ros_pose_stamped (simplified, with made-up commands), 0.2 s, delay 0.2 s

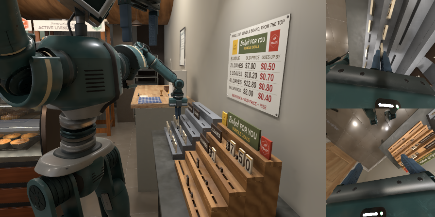R 301 -81 1343, 0 0 -100, 0 100 0, 110. L 119 654 950, 1 0 -100, 86 51 0, 5. Base. Camera 571 -542 1288, -41 89 -22, 91 42 0
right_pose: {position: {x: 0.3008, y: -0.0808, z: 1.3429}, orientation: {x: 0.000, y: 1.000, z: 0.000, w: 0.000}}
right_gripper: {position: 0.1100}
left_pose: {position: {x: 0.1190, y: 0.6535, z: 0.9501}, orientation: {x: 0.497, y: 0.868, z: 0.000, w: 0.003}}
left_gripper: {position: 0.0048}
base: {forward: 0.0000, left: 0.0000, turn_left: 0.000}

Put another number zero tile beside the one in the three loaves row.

right_pose: {position: {x: 0.3011, y: -0.0811, z: 1.3428}, orientation: {x: 0.000, y: 1.000, z: 0.001, w: 0.000}}
left_pose: {position: {x: 0.1586, y: 0.5940, z: 0.9932}, orientation: {x: 0.501, y: 0.865, z: 0.000, w: 0.003}}
left_gripper: {position: 0.0000}
